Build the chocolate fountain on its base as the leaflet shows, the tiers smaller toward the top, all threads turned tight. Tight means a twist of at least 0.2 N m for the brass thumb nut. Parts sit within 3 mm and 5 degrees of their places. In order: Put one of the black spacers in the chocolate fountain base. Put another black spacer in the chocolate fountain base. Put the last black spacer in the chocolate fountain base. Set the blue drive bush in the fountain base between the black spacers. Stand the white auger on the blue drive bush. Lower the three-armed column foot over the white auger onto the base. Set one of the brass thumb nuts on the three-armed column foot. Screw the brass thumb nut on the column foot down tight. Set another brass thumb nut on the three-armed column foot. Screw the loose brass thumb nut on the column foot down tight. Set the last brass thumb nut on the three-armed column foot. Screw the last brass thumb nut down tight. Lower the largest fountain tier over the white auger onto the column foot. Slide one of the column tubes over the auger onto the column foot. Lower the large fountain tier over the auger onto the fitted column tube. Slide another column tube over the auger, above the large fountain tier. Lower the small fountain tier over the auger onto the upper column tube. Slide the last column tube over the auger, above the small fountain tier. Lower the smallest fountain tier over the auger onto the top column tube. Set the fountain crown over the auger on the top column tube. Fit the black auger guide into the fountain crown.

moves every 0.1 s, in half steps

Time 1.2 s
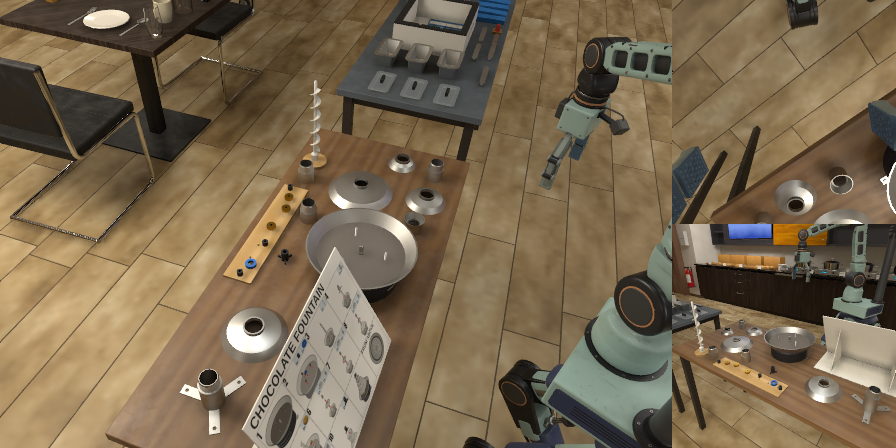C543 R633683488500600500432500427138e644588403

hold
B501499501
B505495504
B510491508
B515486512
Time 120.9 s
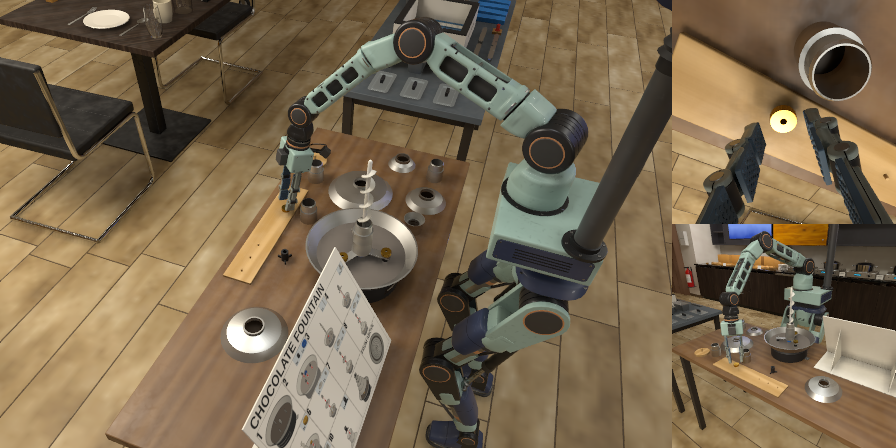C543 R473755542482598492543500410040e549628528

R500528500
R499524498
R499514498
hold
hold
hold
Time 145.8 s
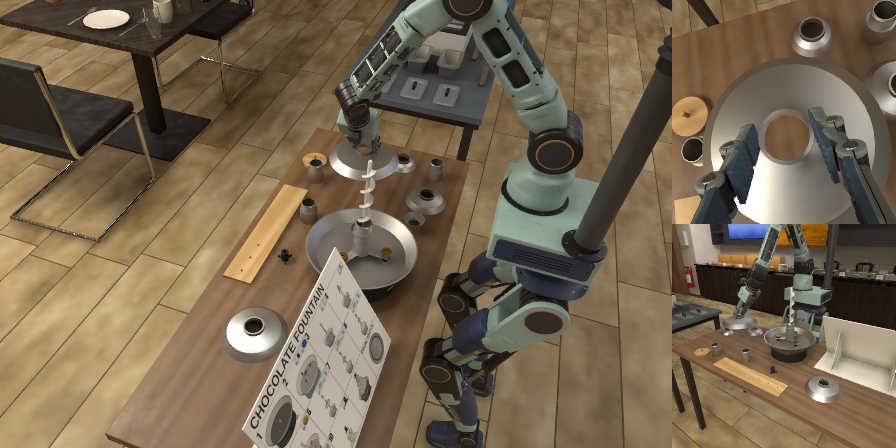C543 R527715557519583553594500466049e564590500

R497400453
R497404450
R497404447
R497408442
R496408437
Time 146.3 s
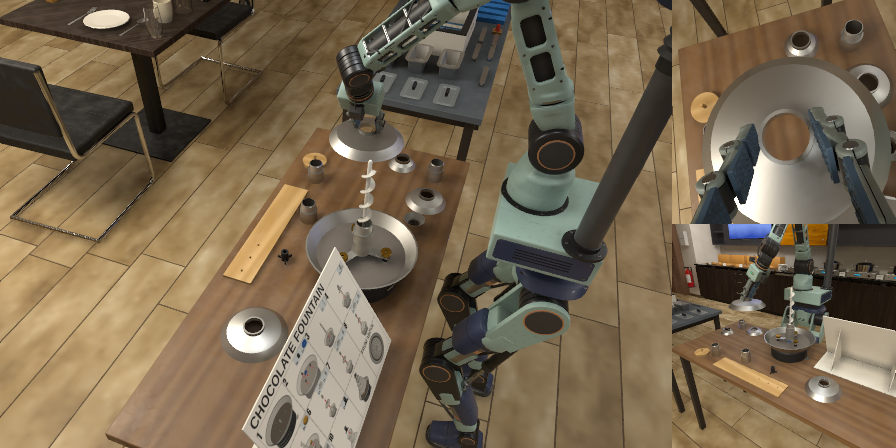C543 R527688542519583553594500466049e580577491

R497412434
R496414430
R494418426
R495422423501500502500
R495428417
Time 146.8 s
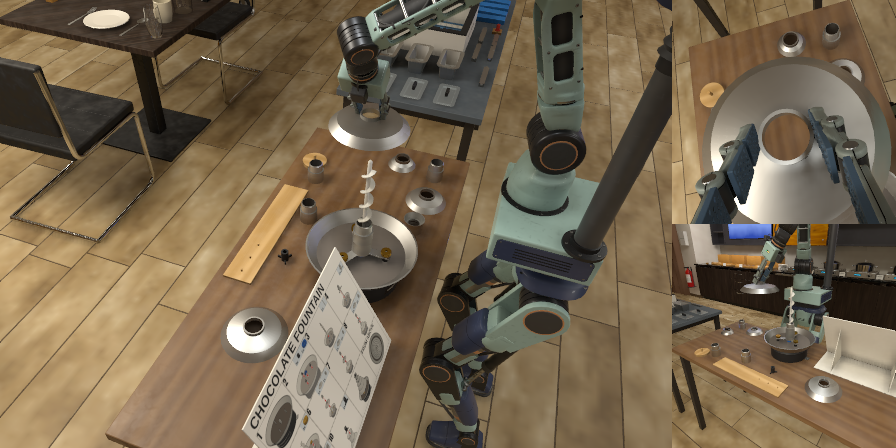C543 R525666522518583553594501466049e592572484

R496434412
R495442407
R493452403502500499500
R494468397
R494486397
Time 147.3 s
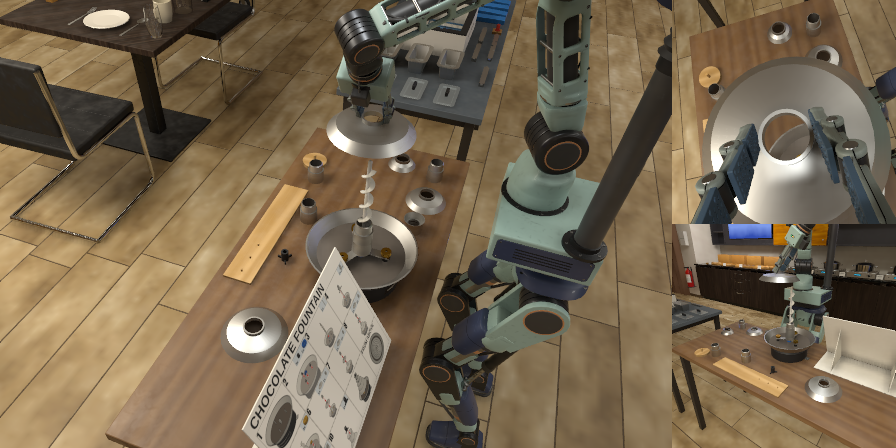C543 R524654498518582554594501466049e594572479

R495508415
R497526434
R497532460
R500528482
R500516494
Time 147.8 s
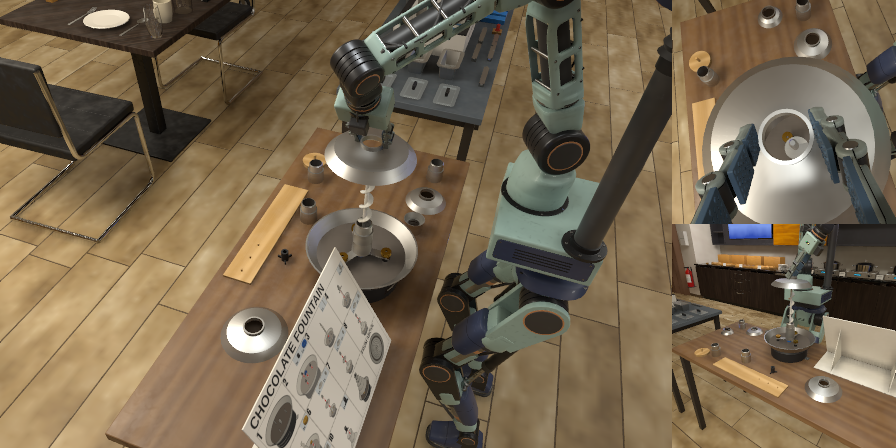C543 R523660483519582554594501466049e588574476

hold
hold
hold
R500516500
R500534500
R499546498
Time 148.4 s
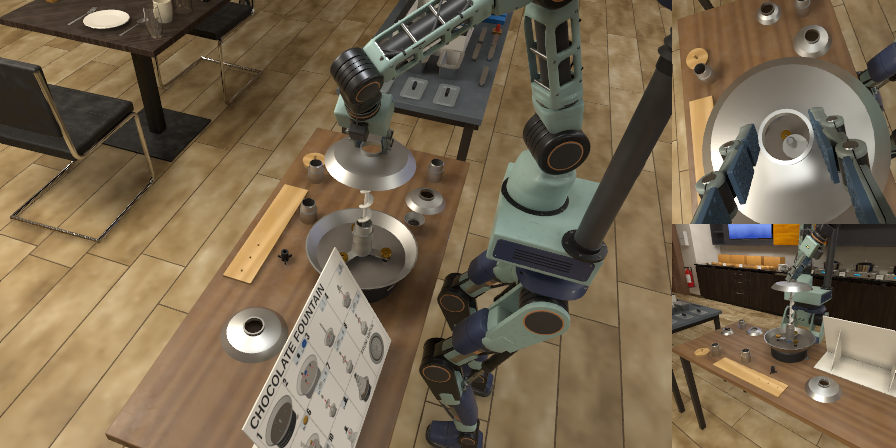C543 R523663483518582554594501466049e586574476

R499550498
R500558500
R500564500
R500576500
R500586500
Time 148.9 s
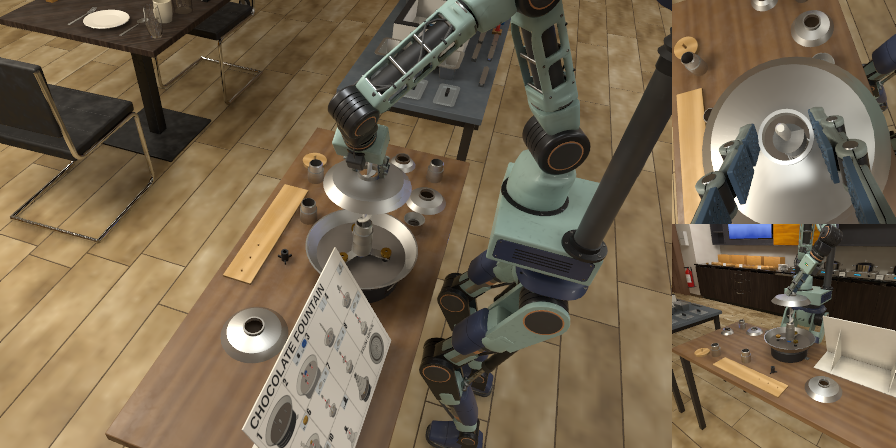C543 R523681483519582554594501466049e579578475

R502592499
R500590497
R500590500
R499586498
R500570500
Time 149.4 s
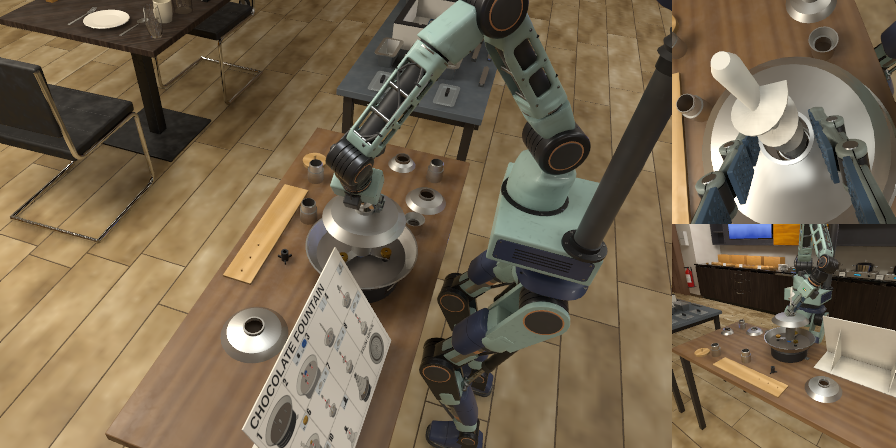C543 R523707483519582554594501466049e565587472

R502550499
R502530499
R500518500
R500518500
R500522500
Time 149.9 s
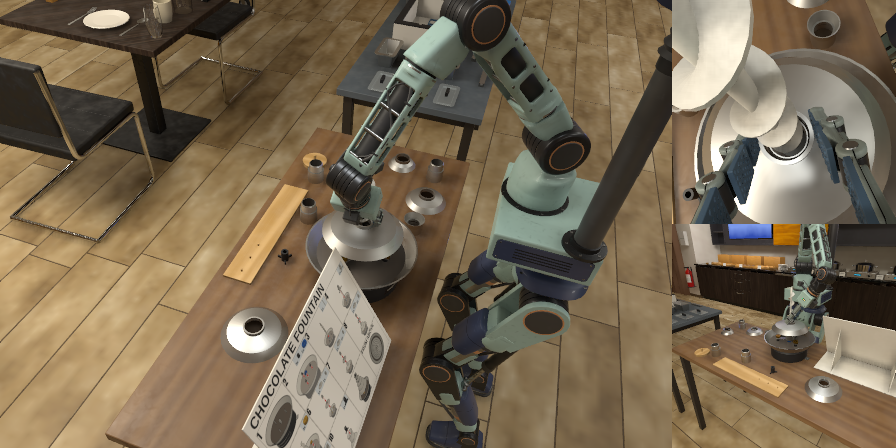C543 R523716483518582554594501466049e560591471

R499524498
R499522498
R500512500
hold
hold
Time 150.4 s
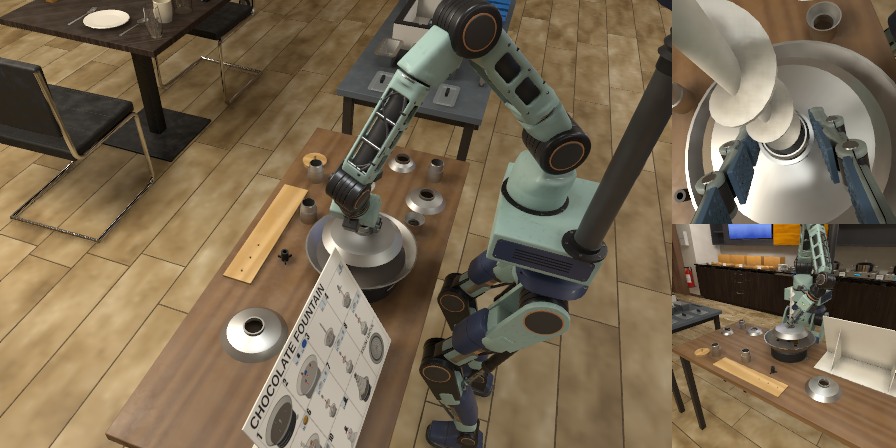C543 R523721483519582554594501466049e557594470

R500502500500500500519
hold
hold
hold
hold
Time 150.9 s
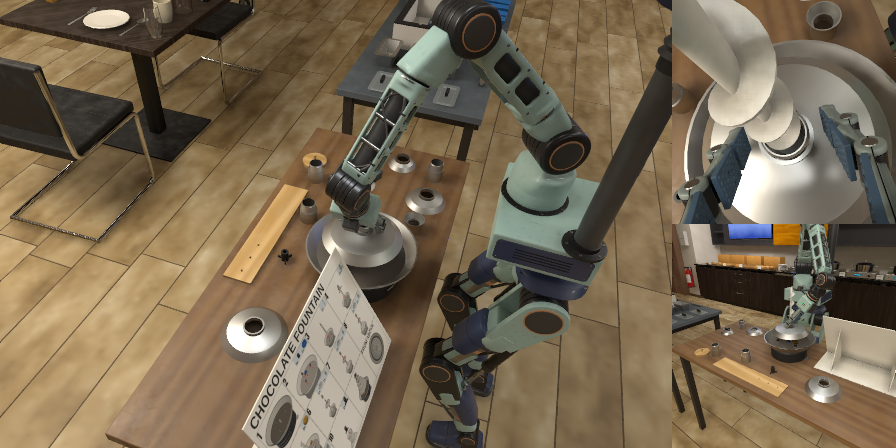C543 R523722483519582554594501466068e557594470

hold
R497494490
R491484474
R478472453
R464460436
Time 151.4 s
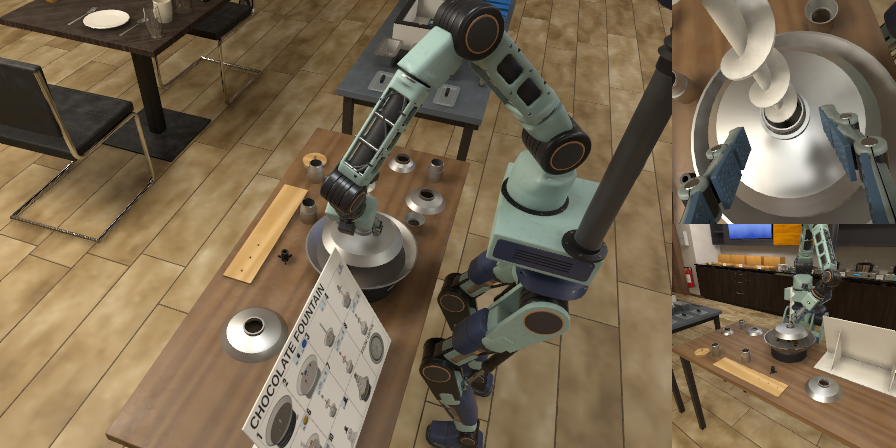C543 R520718477518582554594501466068e557594468

R449452441
R435450466
R427456504
R428466545
R437476575
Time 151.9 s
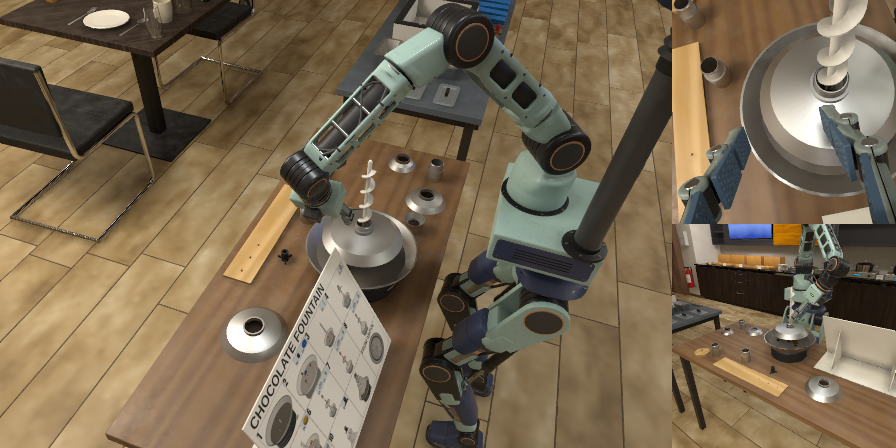C543 R501705475519582554594500466068e554597467

R454486594
R469496605
R483500609
R499506609
R513510610
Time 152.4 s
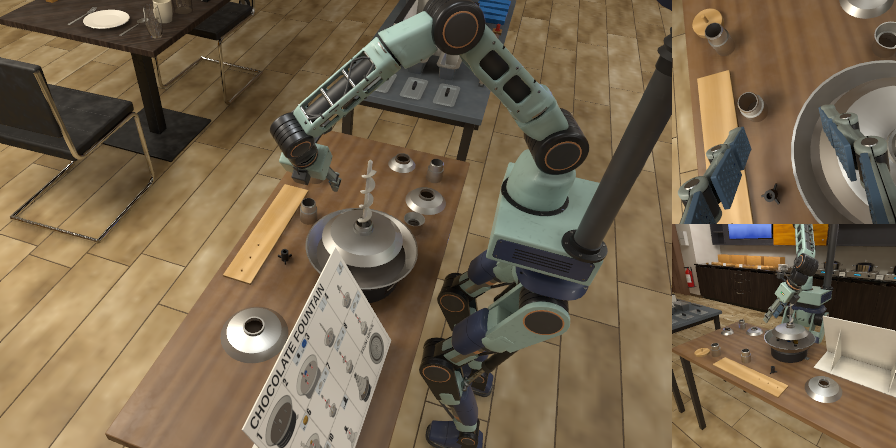C543 R496705501519582554594500466068e553597479

R521512608
R530514603498500501500
R540518600
R549520597
R555520589
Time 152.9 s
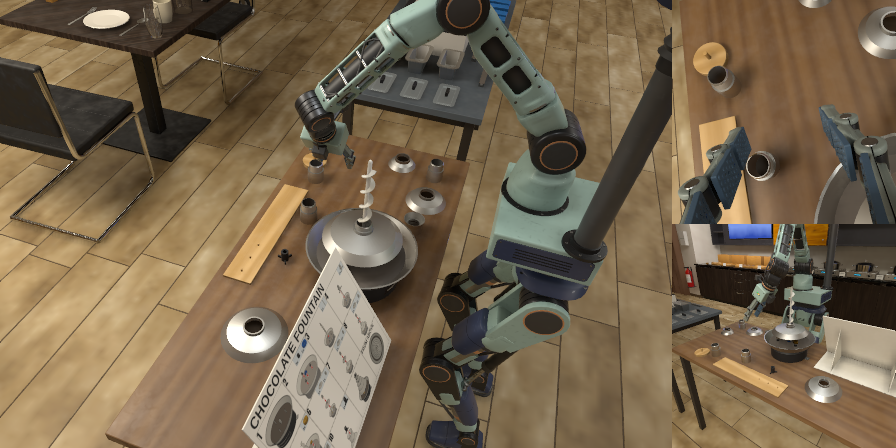C543 R508710533519583553594501466068e558592491

R563520586e524486537
R567522582
R575524578
R578524573
R581526567
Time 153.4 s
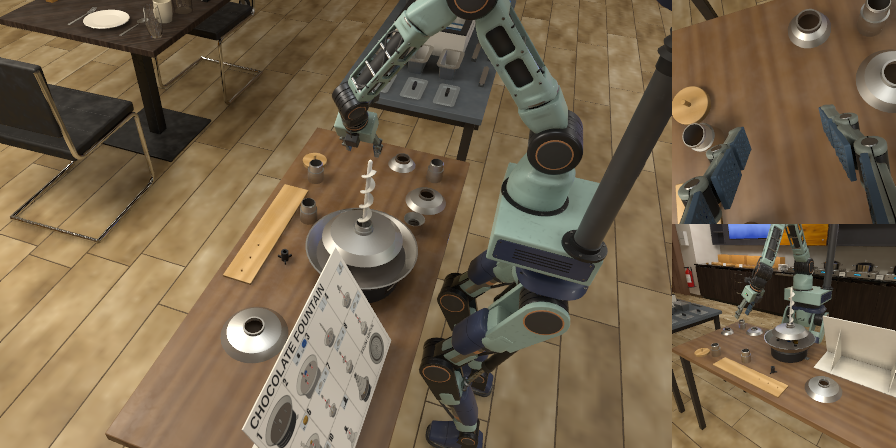C543 R526716552518583553594501466068e565589499

R586526563
R589526558
R591528554
R591528551
R593528547
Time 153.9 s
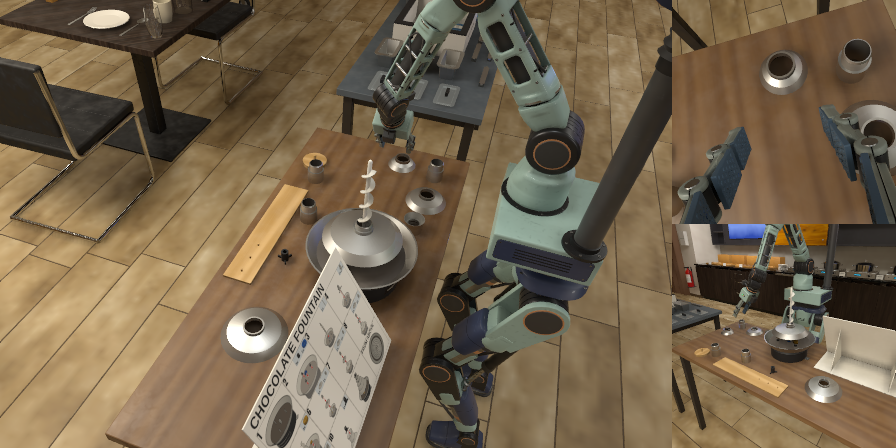C543 R553724570518583553594501466068e569587505

R596530542
R599532539
R598534535e492518533
R590534528e502518548
R578534523e511520559
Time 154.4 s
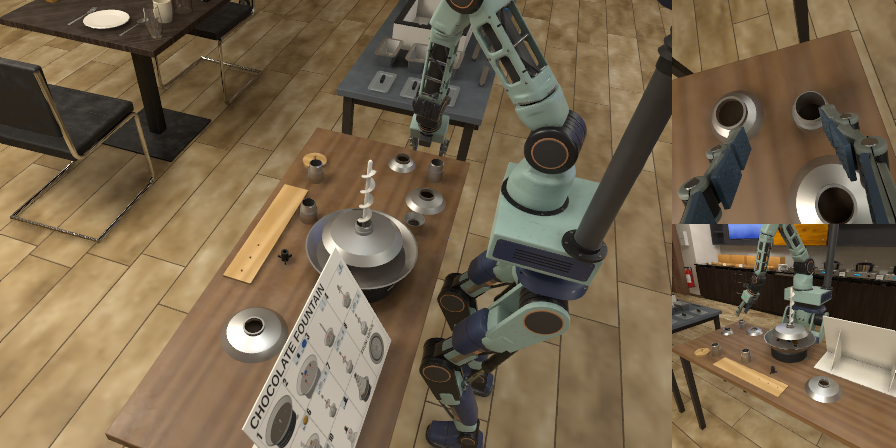C543 R579734579519583553594500466068e568591513

R553530515e516518555
R533526511e512518545
R515518505e505514527
R504508502e501506510
Re498502501
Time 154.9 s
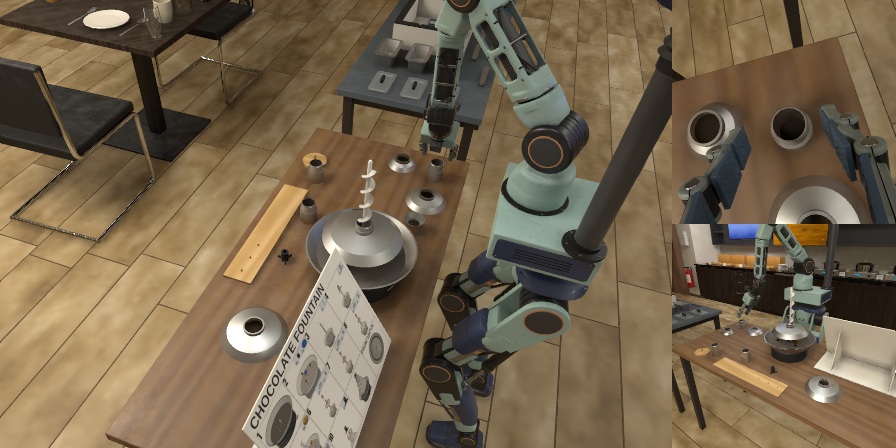C543 R586739580519583553594501466068e570595523

hold
hold
R504522505500500497500
R506544508
R505554512
R505554512
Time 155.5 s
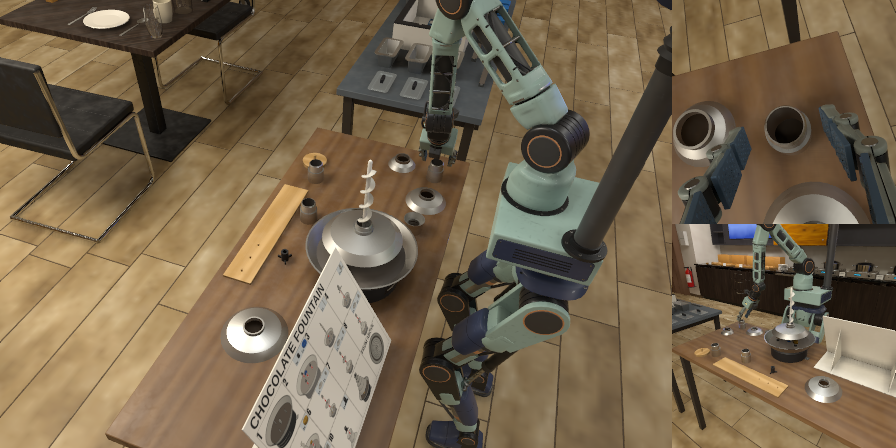C543 R587746582520582553594499466068e568602530

R505556512
R505554512
R502546509
R502532506
R501516504
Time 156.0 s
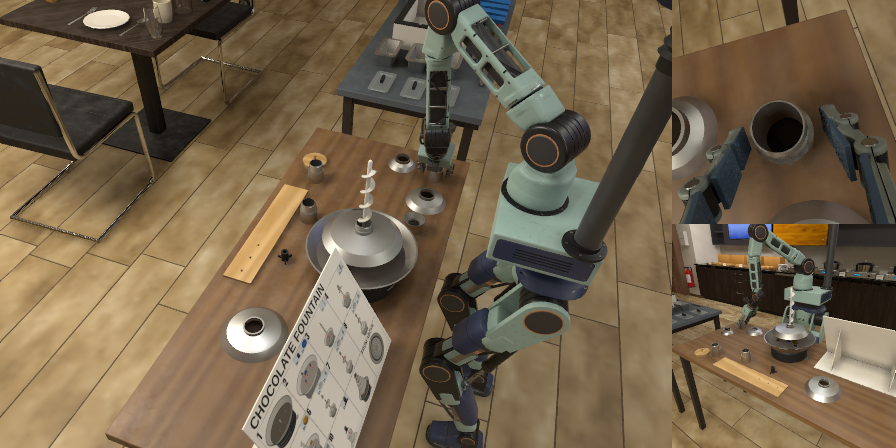C543 R588760585520582553594499466068e566614540

hold
hold
hold
R500500500500500500460
R500500500500500500460
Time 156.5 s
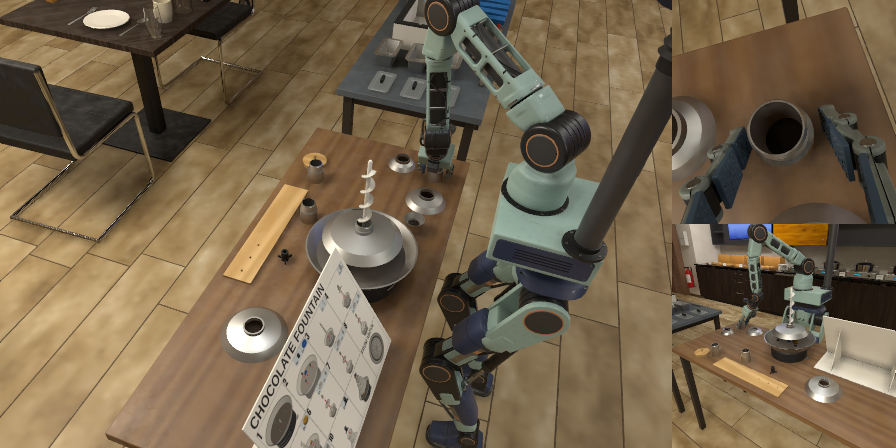C543 R588760585520582553594499466066e566615540

R500500500500500500460
R500500500500500500460
R500500500500500500490
R500500500500500500490
R500490500500500500490
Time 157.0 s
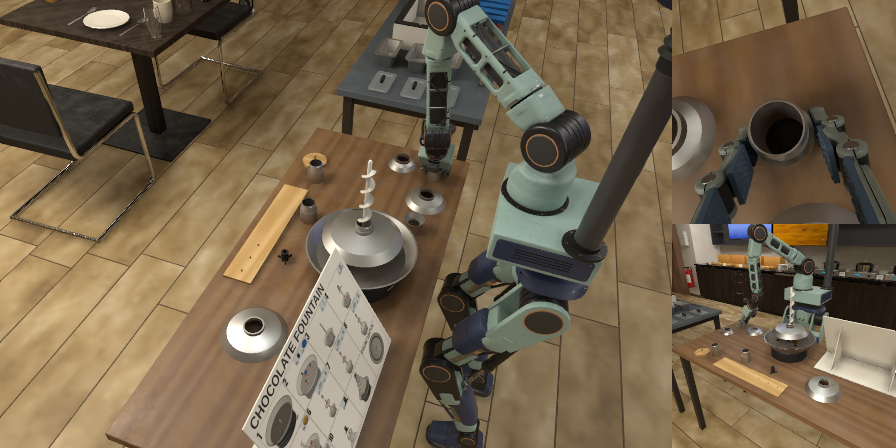C543 R588760585520582553594500466050e566615540

R499472498
R494454490
R484440472
R474430457
R466424445
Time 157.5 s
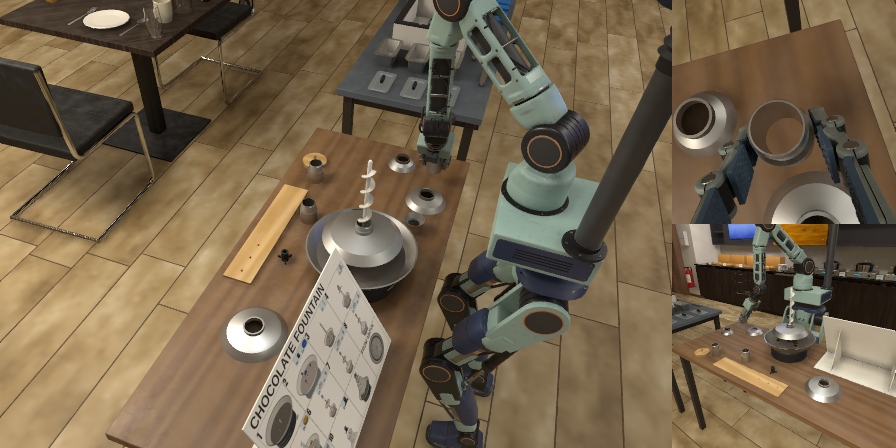C543 R584745578519582553594500466049e567602529

R461422436
R457422431
R456424433
R456428433
R456430430
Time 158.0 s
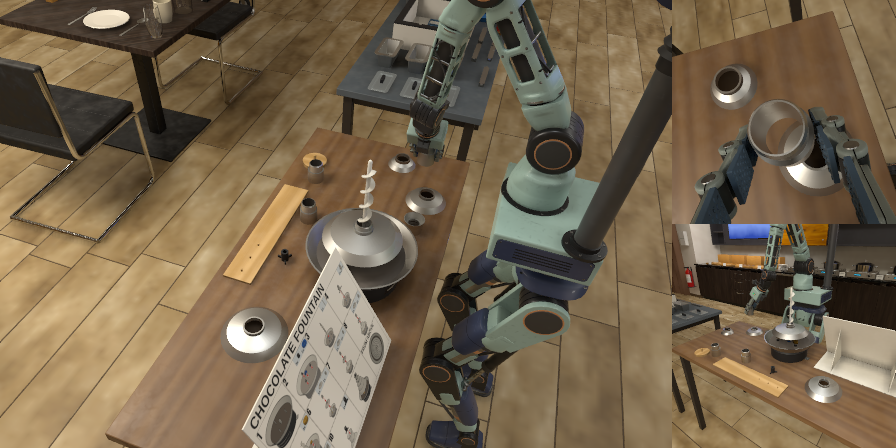C543 R571724559519582553594500466049e573584502

R456430430
R456430430
R455430428
R453432427
R452430425
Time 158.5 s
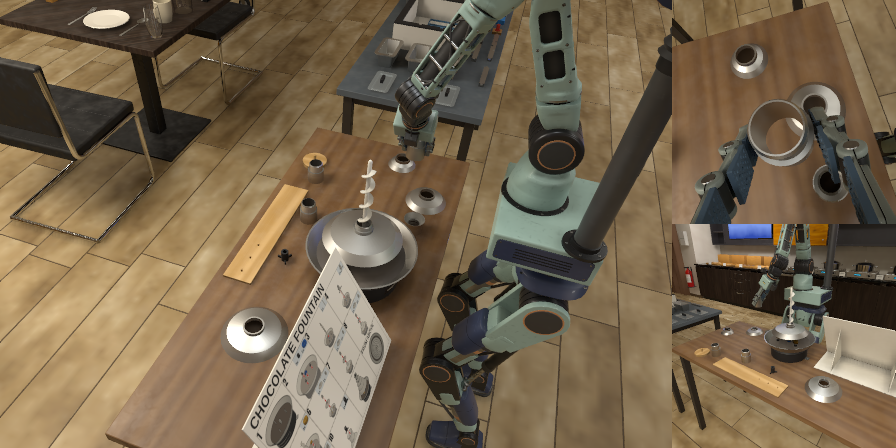C543 R559704539519582553594500466049e590573489

R453432427
R453434427
R452434428
R450432427
R452434425
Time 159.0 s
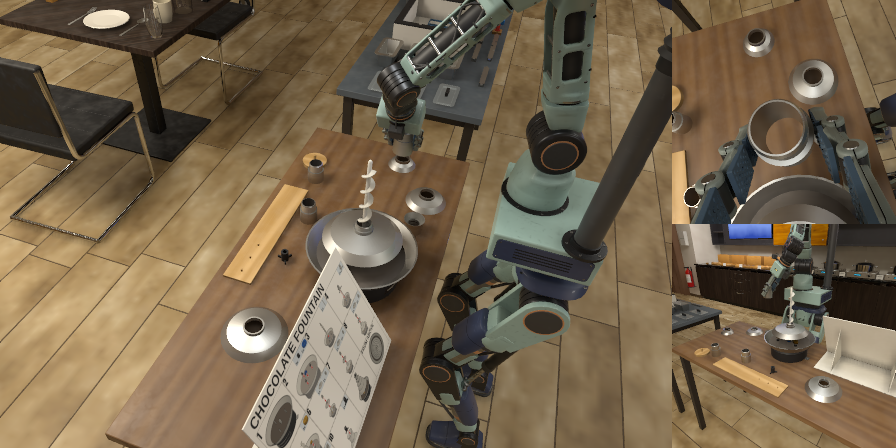C543 R546686519519583553594500466049e598570483

R451436424
R449438425
R448440424
R449444422
R451446421
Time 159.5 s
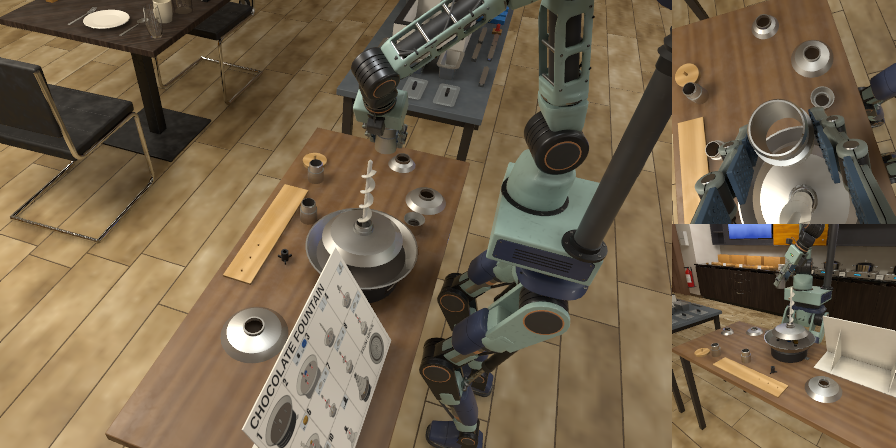C543 R532669498520582553594500466049e595571479

R453454427
R456466433
R467486449
R481506469
R491512487
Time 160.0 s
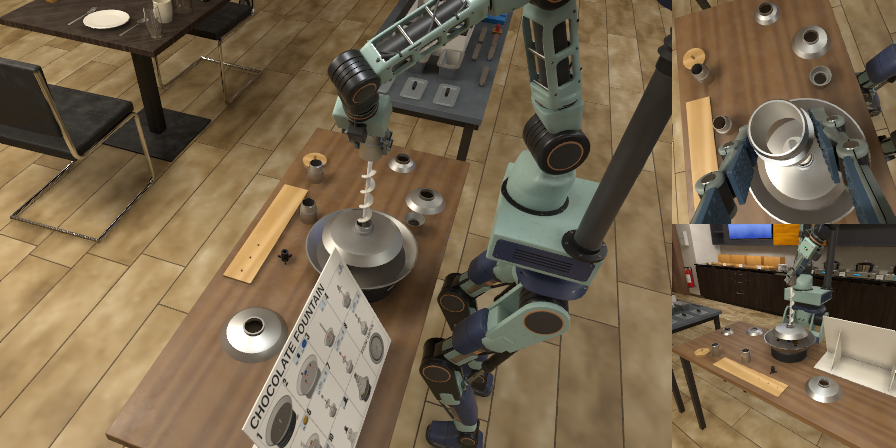C543 R523664484520582553594499466049e586574476

R496508495
hold
hold
hold
R503514500
R504532499
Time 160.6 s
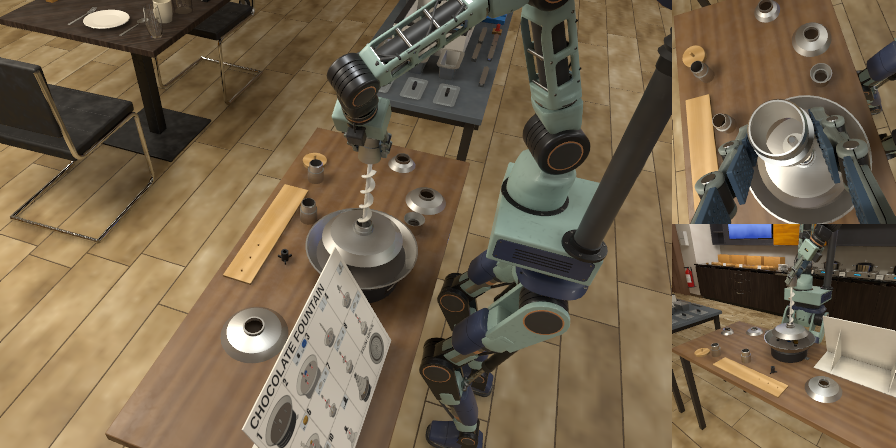C543 R523666483519582553594500466049e585575476

R502544499
R502548499
R500554500
R500558500
R500572500
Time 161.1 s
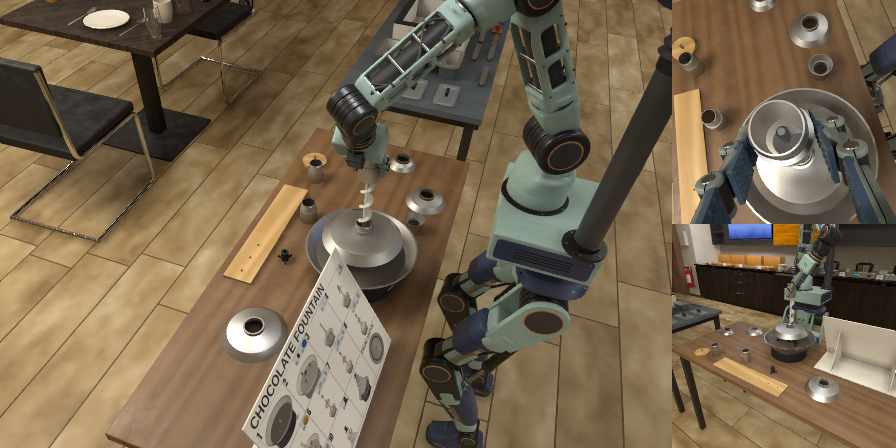C543 R523679483520582553594500466049e579578475

R500582500
R500588497
R500588497
R500584500
R500576500
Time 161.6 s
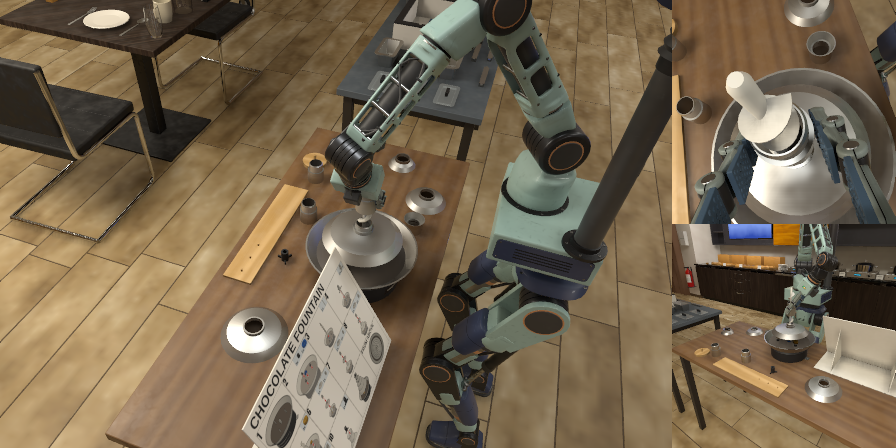C543 R523705483520582553594499466049e566586472

R500554500
R502534499
R502522499
R500516500
R500516500
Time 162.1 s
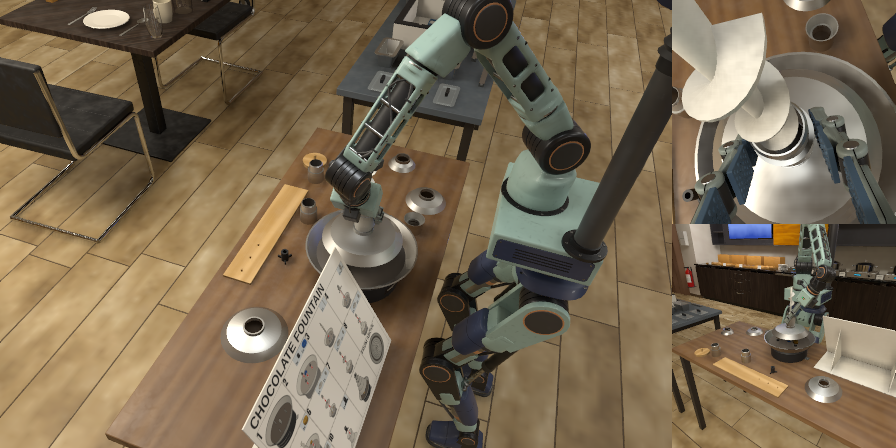C543 R523715483519582553594500466049e561590471

R500516500
R500510500
hold
hold
R500502500500500500516
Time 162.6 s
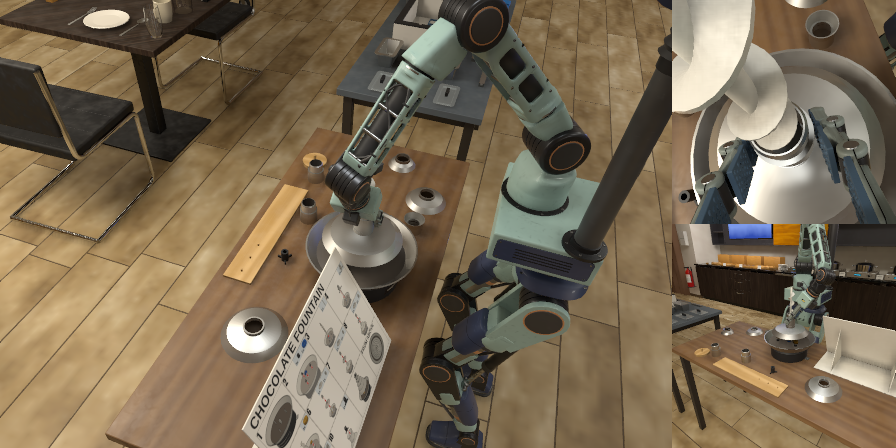C543 R523717483520582553594500466050e559591471

hold
hold
hold
hold
hold
R497494490
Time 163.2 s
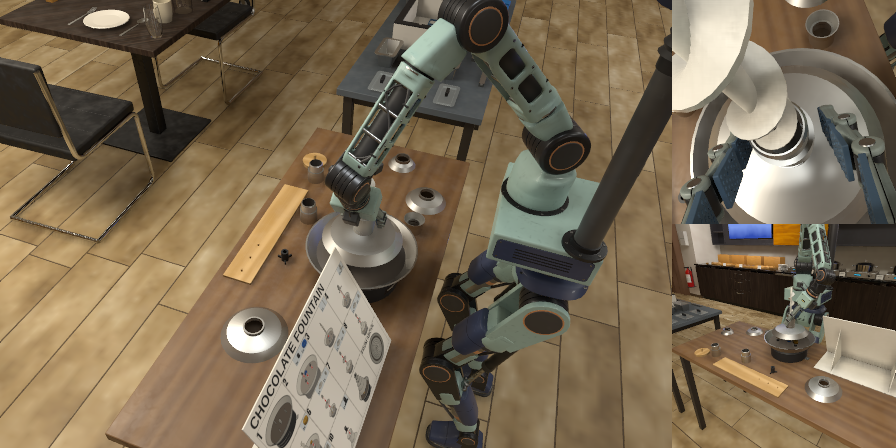C543 R523717483520582553594500466066e559591471

R490486477
R481476456499496498500
R468468438497492500500
R453462430498486501500
R442460429496482501500
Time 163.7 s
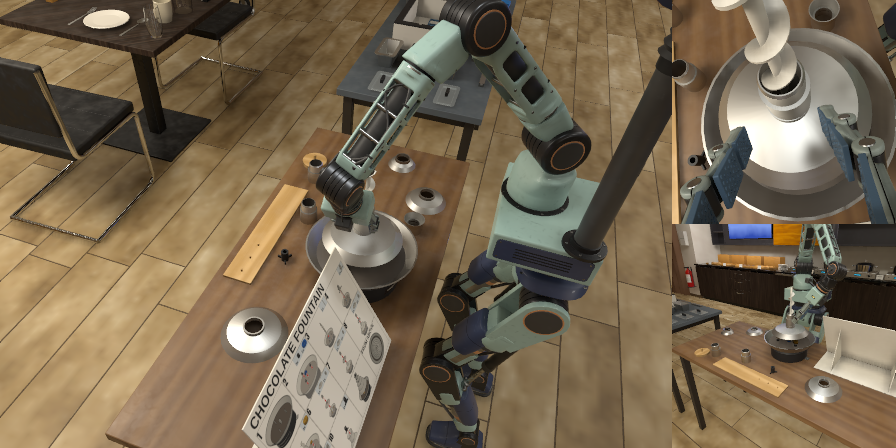C543 R516710470516583553596499472066e559592467

R429464435496478501500
R420472447496476501500
R410482456493476501500
R402488465493476501500
R399498474494476502500
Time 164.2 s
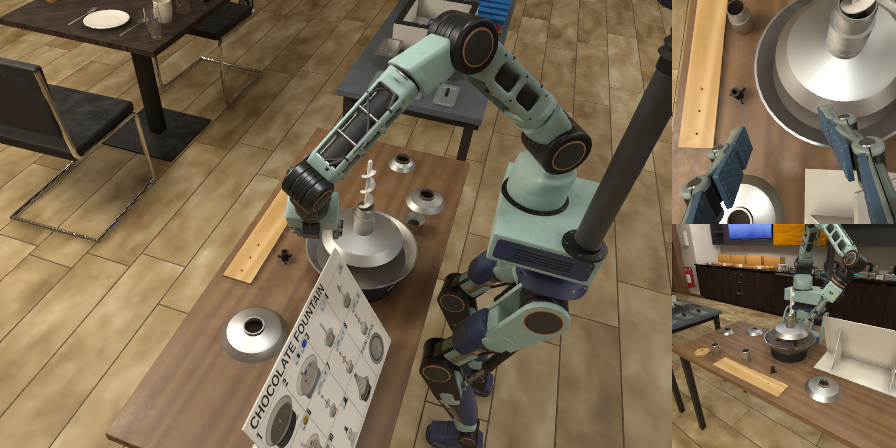C543 R493703456505586551600498493066e553599462

R398510479494476502500
R402522484494476502500
R402534487494474502500
R409550480494474502500
R423566474494474502500
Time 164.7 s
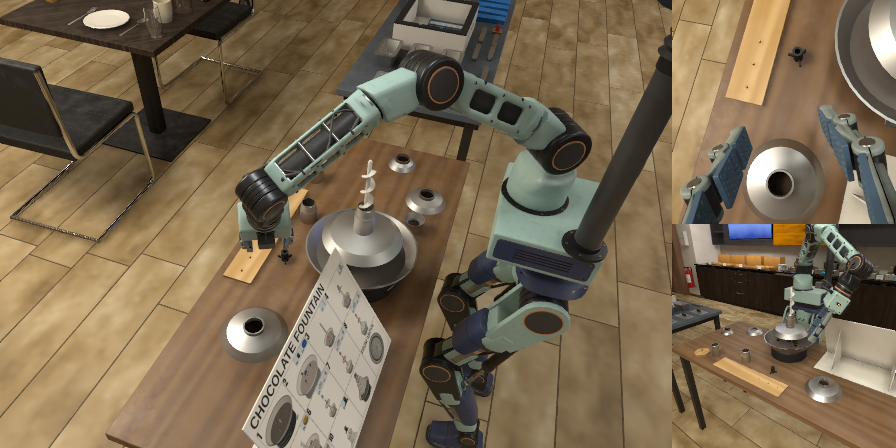C543 R469708452495588546599499513066e542616459

R443576464494476500500
R462584456494476500500
R483588449494476502500
R500588445494476502500
R512578450496482501500
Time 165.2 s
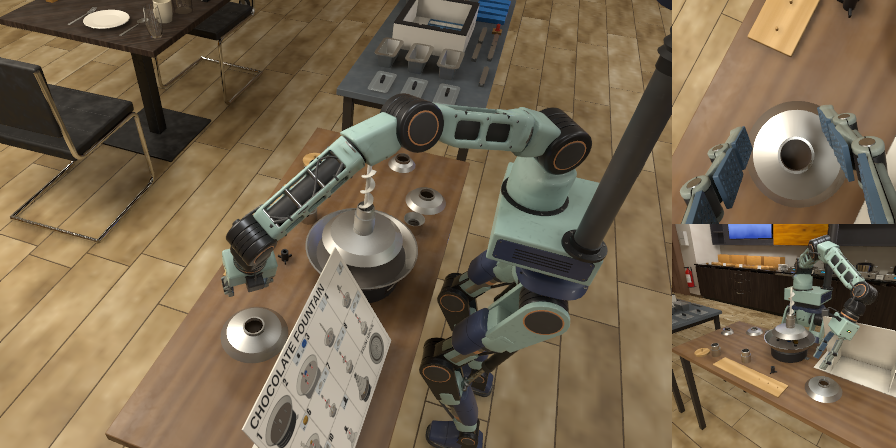C543 R458730441486591540594499535066e537633453

R514568461497488500500
R513554476497492500500
R508538488
R502524496
hold
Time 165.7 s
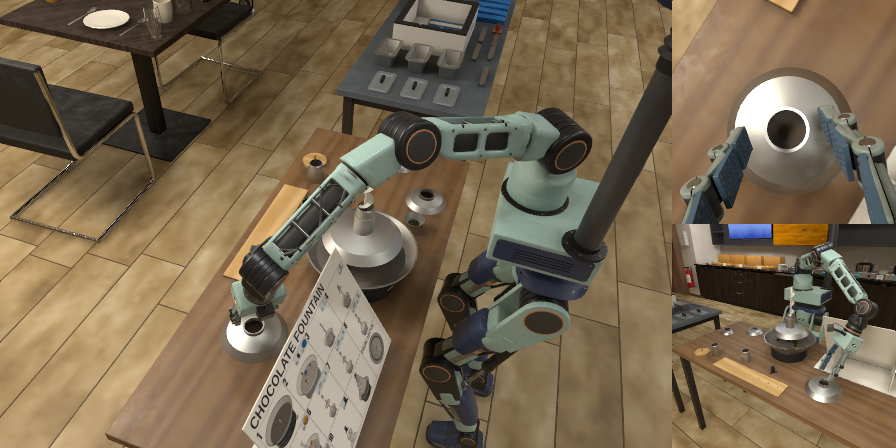C543 R461745433483591537590500543066e537639450

hold
hold
R500516503
R497532505
R497538505501502502500
